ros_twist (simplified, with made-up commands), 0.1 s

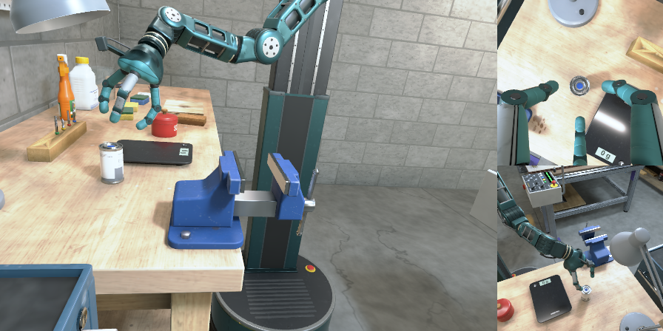R 358 -535 1031, 19 -38 -91, -98 1 -21, 78, tips 0 -47 153, 41 24 152, -41 24 152. Camera 1086 -377 1212, -92 17 -36, 14 98 11

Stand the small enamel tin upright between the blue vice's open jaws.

twist: {linear: {x: 0.004, y: -0.013, z: -0.077}, angular: {x: 0.00, y: 0.00, z: 0.00}}
gripper: {position: 0.075}
thumb: {thumb_x: 0.000, thumb_y: 0.026, thumb_z: 0.000}
index: {index_x: -0.024, index_y: -0.012, index_z: 0.000}
middle: {middle_x: 0.024, middle_y: -0.012, middle_z: 0.000}
